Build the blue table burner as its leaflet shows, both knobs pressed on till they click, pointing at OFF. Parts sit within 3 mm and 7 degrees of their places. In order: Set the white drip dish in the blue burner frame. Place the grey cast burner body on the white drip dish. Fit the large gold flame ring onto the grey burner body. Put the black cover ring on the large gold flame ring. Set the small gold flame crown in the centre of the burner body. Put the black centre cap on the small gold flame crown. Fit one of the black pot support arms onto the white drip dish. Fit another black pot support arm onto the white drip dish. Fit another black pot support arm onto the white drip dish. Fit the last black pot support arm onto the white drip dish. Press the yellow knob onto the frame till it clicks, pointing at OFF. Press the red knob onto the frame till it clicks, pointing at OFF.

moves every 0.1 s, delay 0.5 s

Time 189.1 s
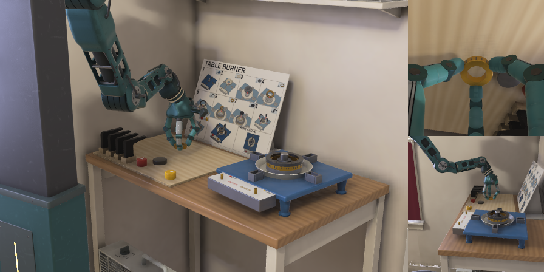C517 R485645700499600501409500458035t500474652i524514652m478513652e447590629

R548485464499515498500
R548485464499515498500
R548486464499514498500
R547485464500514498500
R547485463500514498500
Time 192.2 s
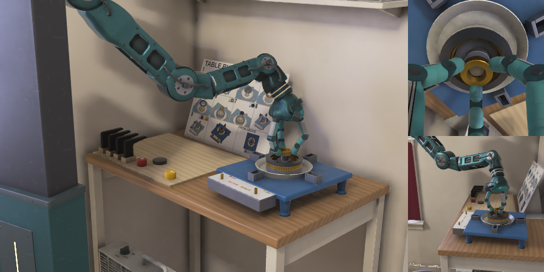C517 R559632640501600500407501537035t500474652i524514652m478513652e483577617

R499505500m512491494
R499503500i489493495m512491494
Ri489493496m512491494
R500501500m512491494
Rm512491494
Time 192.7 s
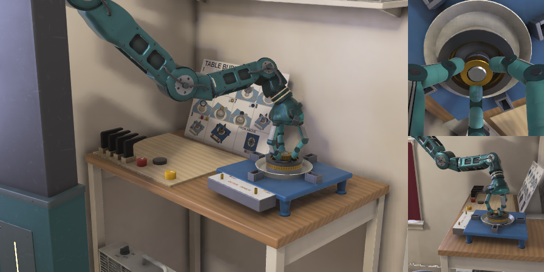C517 R559634641501600500407501537035t500474652i524514652m478513652e483577617

Ri489492495m512491494
Rt500505498i494496498m506495497
Rt500501500i499500500m501500500
Rt500499500i501500500m499500500
Rt500498500i501501500m499501500
Rt500498500i502501500m498501500
Rt500498500i502501500
hold
Rt500498500m498501500
Rt500498500m498501500
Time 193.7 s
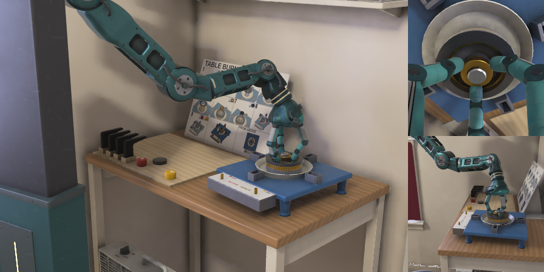C517 R559635640501600500407501537039t500473652i525515652m477514652e483577617

Rm498501500
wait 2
R500495500t500497500i503502500m497502500
R500489500t500491500i508505500m492505500
R498482501500499500500t500491500m492505500
R496477503500498500500
R489479507499496500500
R481486511498493500500
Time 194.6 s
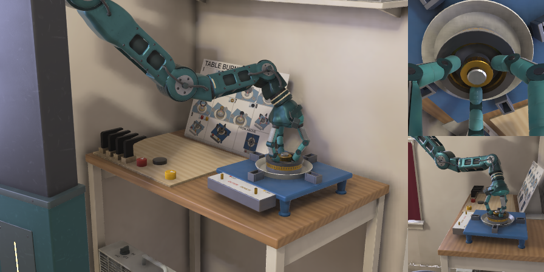C517 R559635640501600500407501537046t500469652i527516652m473516652e483577617

R471495517498489500500
R463501523498486500500
R456507527499484501500
R451510530500483501500
R449513530500482502500
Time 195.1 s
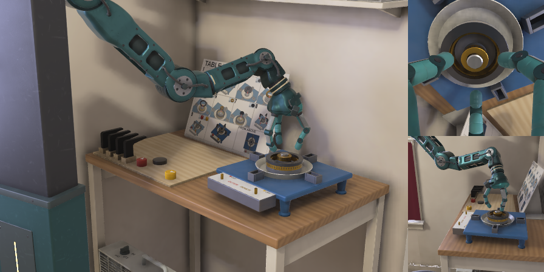C517 R557626642501600500406501534064t500459652i535520652m465520652e482578617

R449515529500482502500
R450515529500483502500
R450515529500483501500
R450514529500482501500
R449514529501482502500
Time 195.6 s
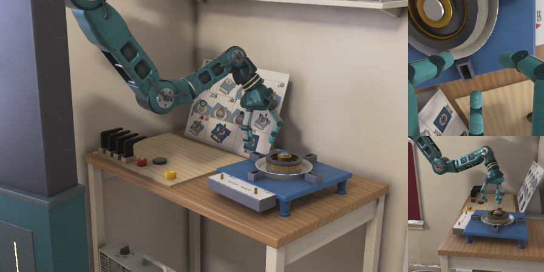C517 R534628656502600498400502506065t500459652i535520652m465520652e465589618

R449514529501482502500
R449514529501483501500
R448514528501483501500
R449514527501482501500
R452513526501483501500
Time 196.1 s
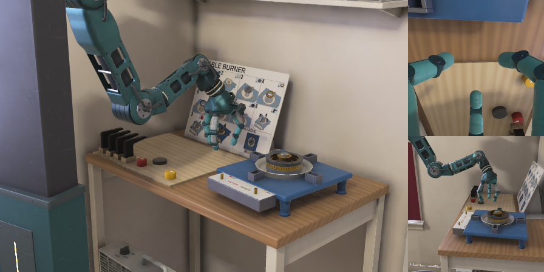C517 R508636671501600497404500474065t500459652i535520652m465520652e450594617

R456512524501485500500
R463510519502487500500
R471507515502490501500
R480504510501493501500
R488502507
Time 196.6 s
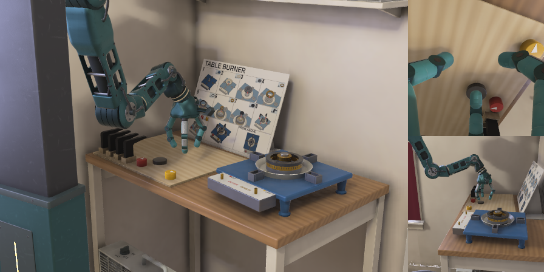C517 R481643686500600498417499444065t500459652i535520652m465520652e441596617

R495501503500498500500
hold
R500500500
R500500499
R500501499
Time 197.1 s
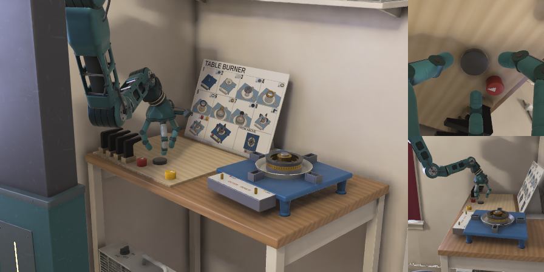C517 R465647694500600500429500430065t500459652i535520652m465520652e437596618

R500503499
R500507500
R500513500
R500518500501501501500
R500518500
R500515500
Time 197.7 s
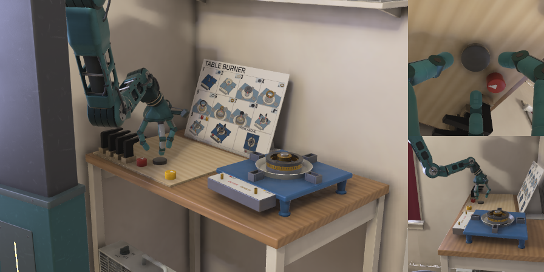C517 R464648694500600500430500429065t500459652i535520652m465520652e437596618

R500510500
R500507500
hold
hold
Rt500502500i498499500m502499500
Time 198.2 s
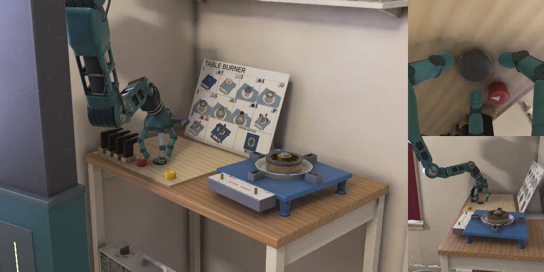C517 R464655694499600500429500430065t500459652i535520652m465520652e437596617

Rt500508500i494496500m507496500
Rt500511500i490494500m510494500
Rt500511500m510494500
Rt500511500i490495500m510494500
Rt500501500i499500500m501499500
Rt500504498i494496498m505497498
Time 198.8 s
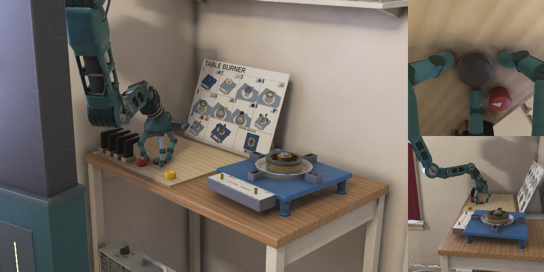C517 R464657694499600500429500430063t500460652i535520652m465520652e437596618

Rt500508496i488493495m510494495
Rt500510496i487492495m512493495
hold
hold
R500496500
